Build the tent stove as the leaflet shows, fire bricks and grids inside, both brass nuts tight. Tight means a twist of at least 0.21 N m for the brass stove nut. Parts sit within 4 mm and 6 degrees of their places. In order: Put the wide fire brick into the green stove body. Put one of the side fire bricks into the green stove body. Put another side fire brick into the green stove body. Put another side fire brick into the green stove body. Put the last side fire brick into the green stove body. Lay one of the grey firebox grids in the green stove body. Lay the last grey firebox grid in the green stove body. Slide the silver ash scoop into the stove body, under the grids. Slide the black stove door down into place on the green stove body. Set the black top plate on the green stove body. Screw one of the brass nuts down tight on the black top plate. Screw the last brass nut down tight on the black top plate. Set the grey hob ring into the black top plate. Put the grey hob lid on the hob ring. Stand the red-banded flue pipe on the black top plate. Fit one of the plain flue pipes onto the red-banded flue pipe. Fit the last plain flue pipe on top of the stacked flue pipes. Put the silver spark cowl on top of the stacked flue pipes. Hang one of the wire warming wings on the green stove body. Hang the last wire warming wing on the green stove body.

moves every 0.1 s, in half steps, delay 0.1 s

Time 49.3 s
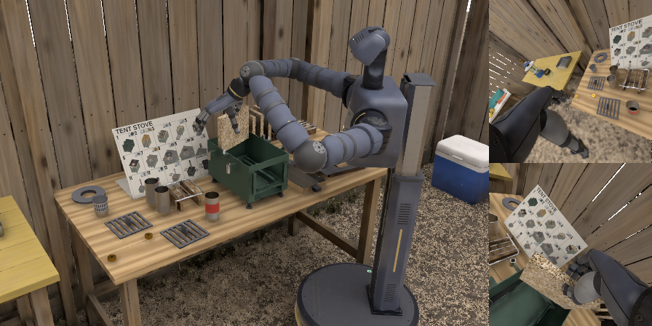C527 R486699748498600501418498558015t516532624i521562625m504562625r488561622l472560609e552667800 L477665626500600500600500493096t515512623i521394624m504394625r487393622l472396602e544661571

R481546529502534504500
R485544525504528503500e489512490
R489542519503522501500
R494540510501514502500
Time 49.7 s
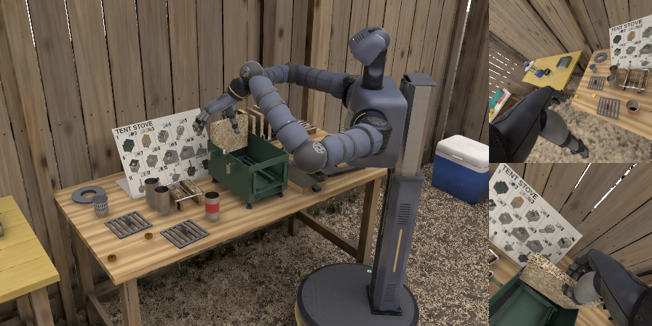C527 R482710754497600503434495575015t515532624i521562625m504562625r488561622l472560609e550672798 L477666626500600500600500493096t515512623i521394624m504394625r487393622l472396602e544661571

R499546503
R503546496
R503542496
R503536496
